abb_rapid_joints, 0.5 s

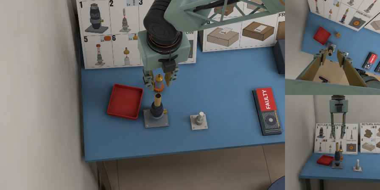R joints 32 35 102 0 42 -132, 676 -405 248, 0 -1 -100, -98 -18 0, 44. Torso joints 148. Camera 792 142 1362, -5 -41 -91, -99 10 1
MoveAbsJ [32.0,35.0,102.4,-0.4,42.3,-132.3], vmax, fine, tool0;
g_MoveTo 43.6;
Set_torso [147.9];

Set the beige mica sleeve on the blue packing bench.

MoveAbsJ [30.2,37.6,105.1,0.3,37.1,-120.7], vmax, fine, tool0;
